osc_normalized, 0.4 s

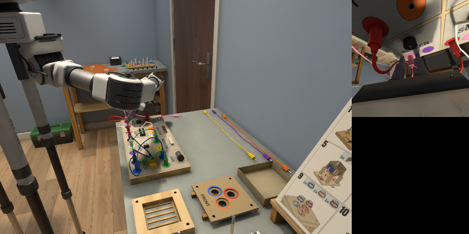R 492 89 844, -60 15 -79, -25 -97 0, 27. Base. Camera 455 -869 1285, 25 87 -43, 96 -28 -3

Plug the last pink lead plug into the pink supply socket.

[0.094, -0.013, 0.326, -0.030, -0.121, -0.028, 0.51, 0.000, 0.000, 0.000]
